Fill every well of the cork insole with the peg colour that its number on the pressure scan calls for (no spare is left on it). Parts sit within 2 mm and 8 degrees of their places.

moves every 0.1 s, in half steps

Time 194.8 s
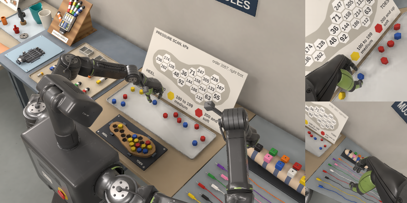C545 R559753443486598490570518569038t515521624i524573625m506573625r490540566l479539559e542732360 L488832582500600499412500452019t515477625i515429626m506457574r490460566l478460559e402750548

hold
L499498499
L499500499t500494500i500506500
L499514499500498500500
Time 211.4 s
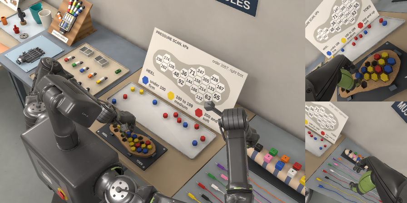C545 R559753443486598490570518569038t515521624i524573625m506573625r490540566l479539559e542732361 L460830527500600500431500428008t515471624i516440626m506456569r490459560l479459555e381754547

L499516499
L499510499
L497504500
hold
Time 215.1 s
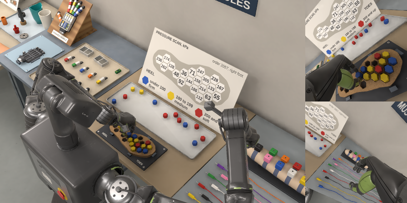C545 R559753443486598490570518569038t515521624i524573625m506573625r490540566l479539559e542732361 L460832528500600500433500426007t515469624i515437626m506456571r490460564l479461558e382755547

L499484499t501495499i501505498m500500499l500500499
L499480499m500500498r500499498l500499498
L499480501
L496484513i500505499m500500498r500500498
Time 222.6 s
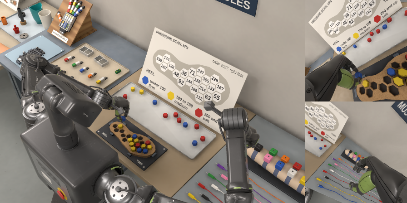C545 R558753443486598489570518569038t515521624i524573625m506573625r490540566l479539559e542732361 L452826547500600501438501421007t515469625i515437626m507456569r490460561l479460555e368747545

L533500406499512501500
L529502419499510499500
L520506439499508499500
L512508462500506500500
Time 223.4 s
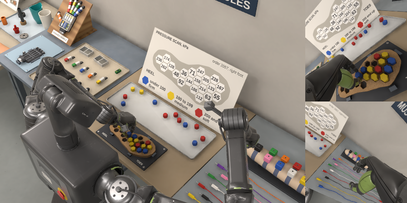C545 R558753443486598490570518569038t515521624i524573625m506573625r490540566l479539559e542732361 L460831528500600500431500427007t515469625i515437626m507456569r490460561l479460555e382753547

L497510500
L497504500
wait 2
L497500500t500498499i500503499
Lt500501500i500501500
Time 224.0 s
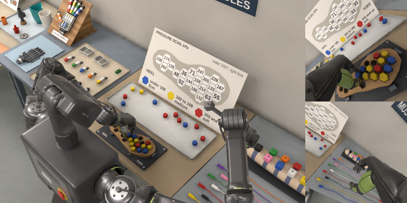C545 R559753443486598490570518569038t515521624i524573625m506573625r490540566l479539559e542732361 L460833528500600500431500427008t514469625i515437626m507456569r490460561l479460555e382754547

L497500500500498500500t500502500i500498500
Lt500504500i500495500
Lt500509500i500490500m500500501r500500501l500500501
Lt501507500i500493500m500500502r500500502l500500502
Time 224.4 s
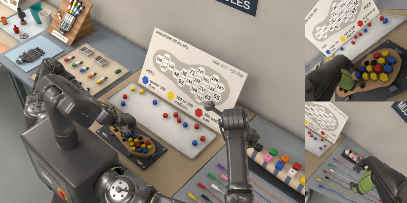C545 R559753443486598490570518569038t515521624i524573625m506573625r490540566l479539559e542732361 L460833528500600500432500427014t514473625i515433626m507456569r490460562l478460556e383755547

L499498499
Lt501500500m499500502r500500502l500500502
Li500501500m499500504r500500502
Lm500500502r500500502
L499496499m500500502r500500502l501500501
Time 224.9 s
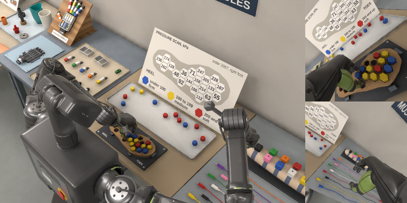C545 R559753443486598490570518569038t515521624i524573625m506573625r490540566l479539559e542732361 L460833528500600500432500427020t515477625i515429626m506456573r490460565l478460558e383755547

L497482500m500500501
L494470497
L477476483m500500501l500501501
L463490472
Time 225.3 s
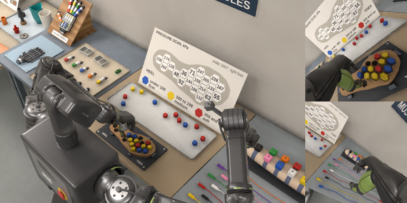C545 R559753443486598490570518569038t515521624i524573625m506573625r490540566l479539559e542732361 L458829526500600500432500427019t515477625i515429626m506456574r490460566l479460559e380753547

L470500479
L487504493
L497510500
L500514500
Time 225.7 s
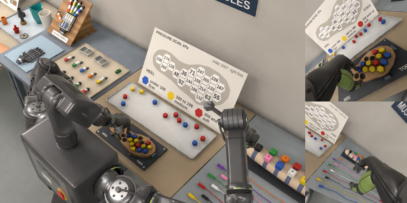C545 R558753443486598490570518569038t515521624i524573625m506573625r490540566l479539559e542732361 L454829524500600500432500427019t515477625i515429626m506456574r490460566l479461560e378754547

L499516499
L497518500e504504501
L497522500i499498500e510504501
L497522500i499497500
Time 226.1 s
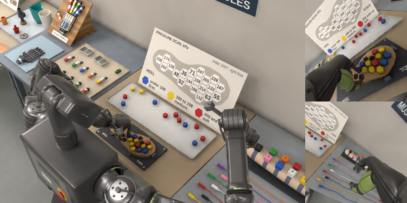C545 R558753443486598490570518569038t515521624i524573625m506573625r490540566l479539559e542732361 L455831524501600501432501427018t515477625i515432625m506456574r490460566l479461560e379755547

L496522499
Li500494501
Li500493502
Li500492502
L494516497i500491503
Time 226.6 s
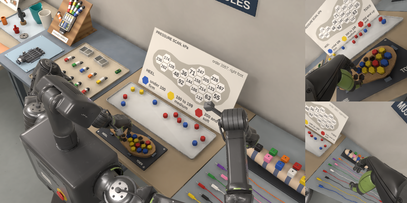C545 R558753442486598490570518569038t515521624i524573625m506573625r490540566l479539559e542732361 L455831524502600502432503427017t515477625i515433624m506456574r490460566l479461560e379755547

L494502497i500490503
L496488499i499490503
L507484507499496501500
L519484515497490500500i499500500
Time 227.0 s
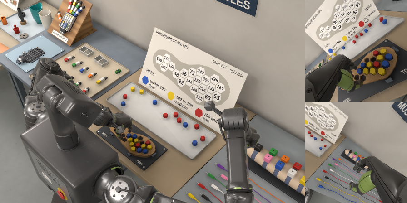C545 R559753443486598489570518569038t515521624i524573625m506573625r490540566l479539559e542732361 L456829525500600500434500425022t515477625i515423627m506456574r490460566l479461560e379754547

L531488525500482500500i500505499
L544492535500476500500e552494506
L559496543500470500500i501504499
L566496550500464500500i500502499
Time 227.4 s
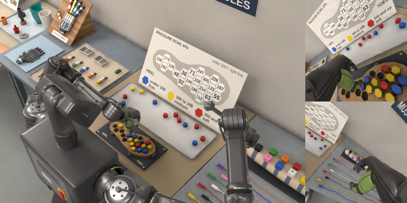C545 R558753443486598490570518569038t515521624i524573625m506573625r490540566l479539559e542732361 L467828534500600500450500413020t515477625i515429626m506456574r490460566l479461560e389753548

L566500553500462500500
L566498553500464500500e573506493
L566498553503464500500e573504491
L567496554503464500500e576508485
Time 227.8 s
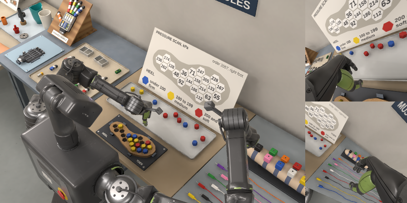C545 R559753443486598489570518569038t515521624i524573625m506573625r490540566l479539559e542732361 L482828546500600500476500403019t515477625i515429625m506456574r490460566l479461560e405755547

L567498551500464500500e579510479
L564498552501464499500e577510475
L559502549501466499500e572510472
L549506542501472499500
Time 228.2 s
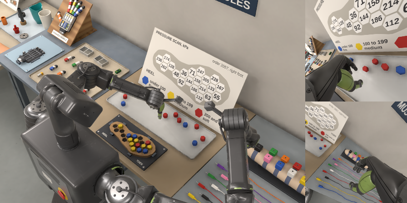C545 R559753443486598490570518569038t515521624i524573625m506573625r490540566l479539559e542732361 L496829556500600499502499400019t515477625i515429625m506456574r490460566l479461560e421757542

L537512531501480499500
L521516521503486500500
L507512510
hold
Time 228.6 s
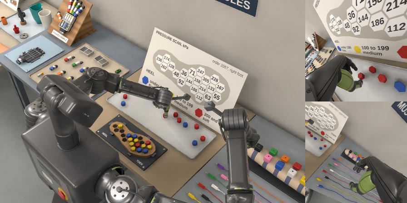C545 R559753443486598490570518569038t515521624i524573625m506573625r490540566l479539559e542732361 L501832560500600500511500401019t515477625i515429625m506456574r490460566l479461560e429760537

hold
hold
hold
hold
L500512500499498499500t500494499i500504500
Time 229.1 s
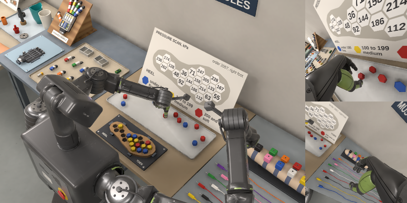C545 R559753443486598490570518569038t515521624i524573625m506573625r490540566l479539559e542732361 L501832560500600500511500401019t515477625i515429625m506456574r490460566l479461560e429760537

L500526500499496499500
L499520499
L497506500t500496500i500504500
Li500504500
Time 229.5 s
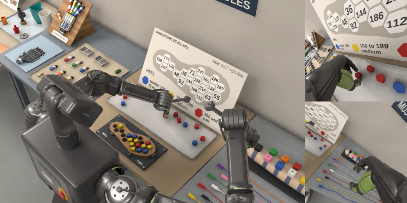C545 R559753443486598490570518569038t515521624i524573625m506573625r490540566l479539559e542732361 L501836560500600500512500401010t516470624i515434625m506456574r490460566l479461560e430763536

hold
Lt499497500i500504500
Lt499496500i500504500
Lt499500500i500501500
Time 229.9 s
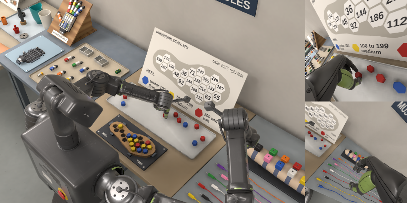C545 R559753443486598490570518569038t515521624i524573625m506573625r490540566l479539559e542732361 L501836560500600500512500401008t515469625i515436626m506456574r490460566l479461560e430763536

L497496500t501497499i501503499m500500498r500500498l500500498
L497484500m500500497r500500497
L496470499t501494499i500505499m500500497l501500497
L490460490500498500500i500505499m500500497r500500497l501499498
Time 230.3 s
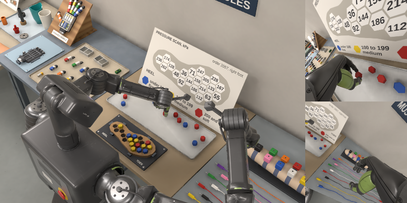C545 R559753443486598490570518569038t515521624i524573625m506573625r490540566l479539559e542732361 L501832560501600500512500401007t515469624i516437625m506456572r490460564l479461558e430761537

L479460479m500500497l501499498
L466468461500496500500r500499498e483482514
L454480447500492500500e475488514
L444492434500490500500e475500512
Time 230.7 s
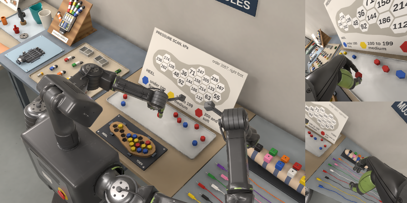C545 R559753443486598490570518569038t515521624i524573625m506573625r490540566l479539559e542732360 L493826550501600500517500401007t515468625i515437625m506456569r490459561l479460556e425757540

L435498426499488501500e473506510
L433498423499488501500
L435500423499490501500
L441502429499490501500
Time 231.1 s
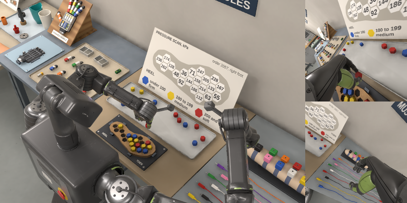C545 R559753443486598490570518569038t515521624i524573625m506573625r490540566l479539559e542732361 L481826536501600500523500403007t515468625i515437625m506456569r490459561l479460556e419760542

L448504438499490501500e496512499
L463506455e503498500
L476508471500496500500e506494500
L486512486e507496498
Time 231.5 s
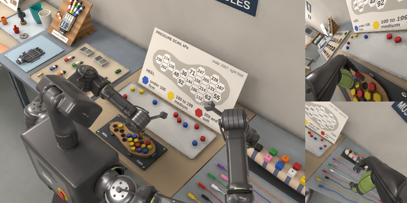C545 R559753443486598490570518569038t515521624i524573625m506573625r490540566l479539559e542732361 L473827525501600500528500404007t515468625i515437625m506456569r490459561l479460556e419761542

L493516496
L497514500
L497510500
L497506500
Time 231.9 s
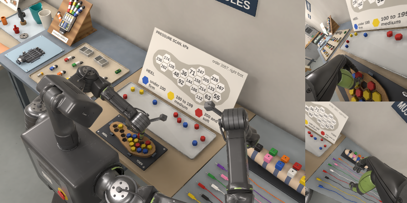C545 R559753443486598490570518569038t515521624i524573625m506573625r490540566l479539559e542732361 L473830525500600500529500404007t515468625i515437625m506456569r490459561l479460556e420762541

L497504500
hold
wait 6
L497500497
L496502496
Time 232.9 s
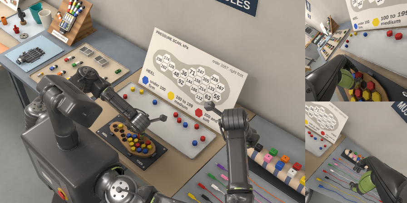C545 R559753443486598490570518569038t515521624i524573625m506573625r490540566l479539559e542732361 L473831525500600500529500404007t515468625i515437625m506456569r490459561l479460556e420762541

L496504496
L499506499
hold
L497502500
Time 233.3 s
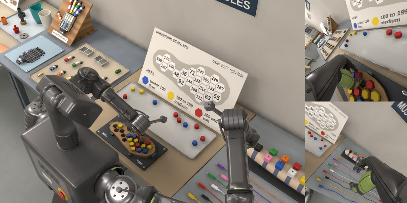C545 R559753443486598490570518569038t515521624i524573625m506573625r490540566l479539559e542732361 L473832524500600500529500404007t515468625i515437625m506456569r490459561l479460556e420763541

hold
hold
Lt500496499i500503499l500500499
L499500499t500499500i500501500l500500499
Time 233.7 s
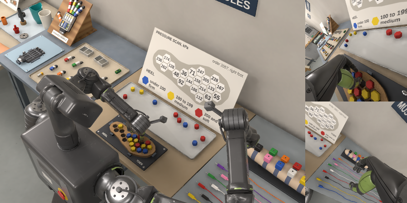C545 R559753443486598490570518569038t515521624i524573625m506573625r490540566l479539559e542732361 L472833524500600500529500404007t515468625i515437625m506456569r490459561l479460555e420763541

L499500499500498500500t500501500i500499500l500500501
Lt500503500i500497500l500500501
L497498500500500500500t500505500i500495500
Lt500508500i500492500m500500502r500500502l500500502
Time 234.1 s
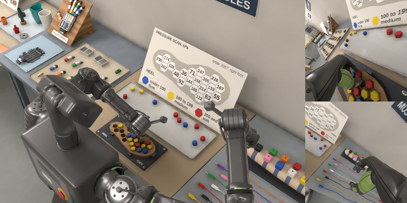C545 R559753443486598490570518569038t515521624i524573625m506573625r490540566l479539559e542732361 L473833524500600500530500404011t515471625i515434626m506456569r490459561l479460556e420763541

Li500495500m500501503r500501503
Lt500504500m500501503l500501502
Lm500500502r500500502l500500502
Lm500500502r500500502
Lt500493500i500506500m500499502l500500501
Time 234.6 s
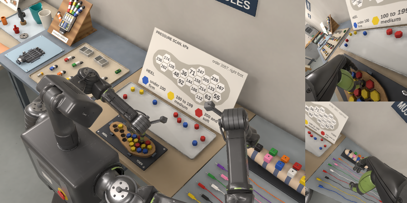C545 R559753443486598490570518569038t515521624i524573625m506573625r490540566l479539559e542732361 L472833524500600500529500404020t515477625i515429626m506457572r491459565l478460559e420763541

L496500501
L496502504i500506500
L496502501t500494500i500506500
L497500500t500495500i500506500
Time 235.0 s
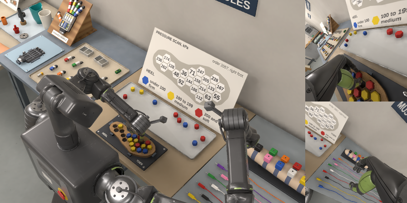C545 R559753443486598490570518569038t515521624i524573625m506573625r490540566l479539559e542732361 L472833525500600500529500404010t515471625i515436626m507456574r491460566l478461559e420763541

Lt500500499i501506500
Lt500496499i501504499
Li500503499m500500499r499500499l501500499
Lm500500498
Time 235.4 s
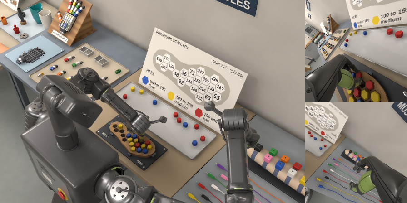C545 R559753443486598490570518569038t515521624i524573625m506573625r490540566l479539559e542732361 L472833525500600500529500404008t515470625i516438626m507456574r491460566l478461559e420763541

Lr500500498l500500498
Ll500500499
L497496500
L497492500
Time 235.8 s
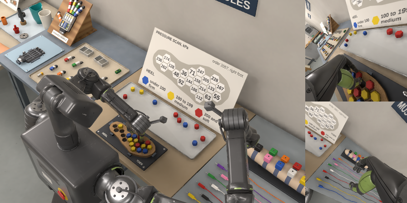C545 R559753443486598490570518569038t515521624i524573625m506573625r490540566l479539559e542732361 L472833525500600500529500404008t515470625i515438626m507456572r490460564l479461558e420763541

L497490500
L497490500
hold
hold
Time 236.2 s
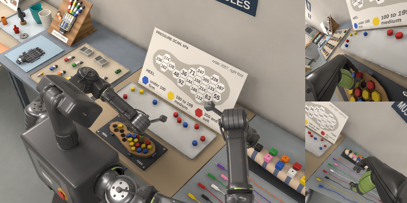C545 R559753443486598490570518569038t515521624i524573625m506573625r490540566l479539559e542732361 L472832525500600500529500404008t515469625i515438626m507456572r490460564l479461558e419763541

hold
L497490500t500495498i501505498m500500498r500499499l500500499
L497484500t500494498r500499498
L497480500m500500497l500499498
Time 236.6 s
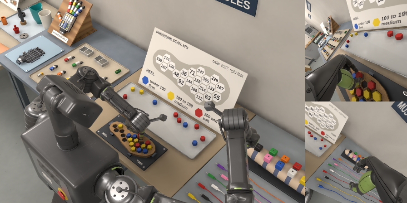C545 R559753443486598490570518569038t515521624i524573625m506573625r490540566l479539559e542732361 L472830525500600500529500404007t515469624i515438625m507456571r490459562l478461557e419762541

L499480501r500500498
L506484511500502500500
L516490521
L529494539500504500500e507484501
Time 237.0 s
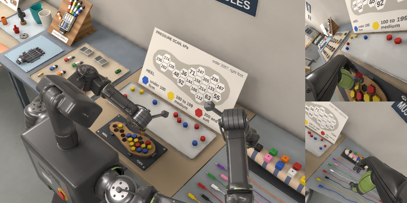C545 R559753443486598490570518569038t515521624i524573625m506573625r490540566l479539559e542732361 L475827528500600500528500404007t515469624i516438625m507456569r490459561l478460556e419760542

L542496555500508500500e511480500
L552498567500510500500e513482498
L557500573501512499500e520490494
L562498577501512499500e521492493
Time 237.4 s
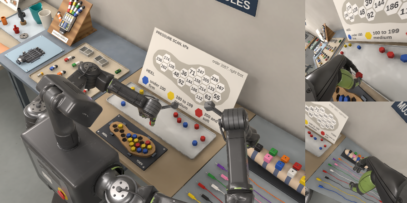C545 R559753443486598490570518569038t515521624i524573625m506573625r490540566l479539559e542732361 L487827543499600500521500402007t515469624i516438625m507456569r490459561l478460556e422757541

L562498577501512499500e527490490
L555498570500510497500
L545502560500508497500
L533506543501506499500
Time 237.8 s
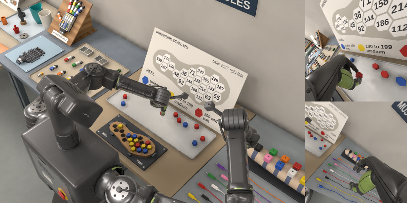C545 R559753443486598490570518569038t515521624i524573625m506573625r490540566l479539559e542732361 L498827556500600500514500401007t515469624i516438625m507456569r490459561l478460556e428756539

L522510527501504499500
L510520513
L500528503
L496526499t501495499m500500499l501500499
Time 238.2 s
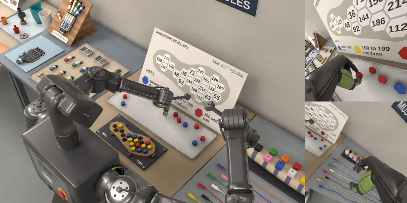C545 R559753443486598490570518569038t515521624i524573625m506573625r490540566l479539559e542732361 L501833560500600500513500401007t515469624i516438625m507456569r490459561l478460555e431759537

L497518500
L497512500
L497506500
hold
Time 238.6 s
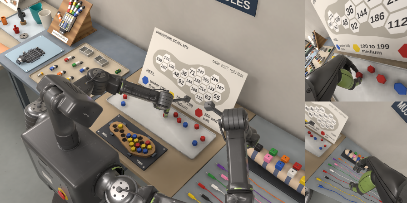C545 R559753443486598490570518569038t515521624i524573625m506573625r490540566l479539559e542732361 L501835560500600500513500401007t515469624i516438625m507456568r491459561l479460555e431761536

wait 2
Lt500497500i500502500
Lt499500500i500501500
Lt500502500i500498500
Lt500504500i500496500
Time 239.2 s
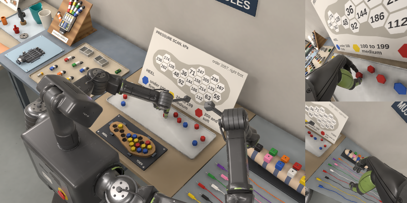C545 R559753443486598490570518569038t515521624i524573625m506573625r490540566l479539559e542732361 L501835560500600500513500401009t515470625i515437626m507456568r491459561l479460555e431761536

Lt501508500i500492500m500500502r500500501l500500501
Lt500506500r500500502l500501502
Lr500501504l500501504
Lm500500502l500501503
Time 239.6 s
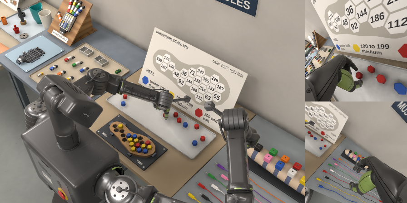C545 R559753443486598490570518569038t515521624i524573625m506573625r490540566l479539559e542732361 L501835560500600500513500401019t515477625i515430626m507456570r491459562l479460556e431761536

Lm499501504
Lr499500502l500500501
Lm500500502
Lm500500501
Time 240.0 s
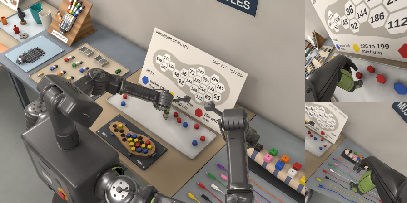C545 R559753443486598490570518569038t515521624i524573625m506573625r490540566l479539559e542732361 L501835560500600500513500401020t515477625i516429626m506457574r490460566l479461559e431761536

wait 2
L497484500
L499472499500502500500
L500472497500506500500
L504484496500510500500
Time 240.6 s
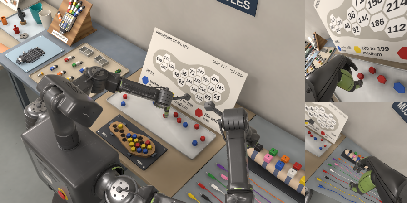C545 R559753443486598490570518569038t515521624i524573625m506573625r490540566l479539559e542732361 L501831560500600500511500401020t515477625i516429626m506457574r490460566l478461559e430759537

L511490491500516500500e503490500
L518494490500524500500e503488500
L522496488500530500500
L524498484500534500500
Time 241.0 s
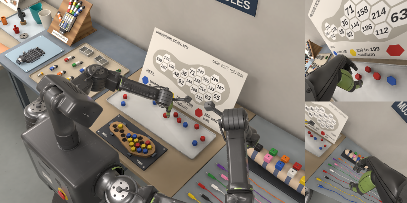C545 R559753443486598490570518569038t515521624i524573625m506573625r490540566l479539559e542732361 L505830558500600500494500400020t515477625i516429626m506457574r490460566l478461559e431757537

L524498484499536499500
L525498486499536499500
L525498486500536500500
L527498484500534500500
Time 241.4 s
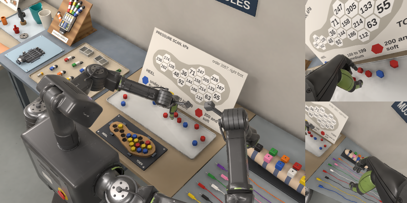C545 R559753443486598490570518569038t515521624i524573625m506573625r490540566l479539559e542732361 L511830555500600500470500405020t515477625i516429626m506457574r490460566l478461559e430757538

L524500487499532499500e504494499
L520502488499528499500
L514502491501520499500
L507504493501512499500
